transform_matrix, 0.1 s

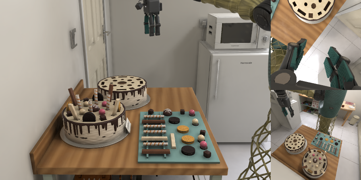R 544 -483 304, -4 -2 -100, 1 -100 2, 57. Base. Camera 1003 798 512, -26 -90 -35, -96 28 -2
matrix: 0.999 0.013 -0.040 0.544 0.012 -1.000 -0.016 -0.483 -0.040 0.015 -0.999 0.304; gripper: 0.057
base: 0.000 0.000 0.000

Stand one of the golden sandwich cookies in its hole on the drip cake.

matrix: 0.992 0.050 -0.118 0.556 0.044 -0.998 -0.054 -0.430 -0.121 0.048 -0.992 0.307; gripper: 0.049
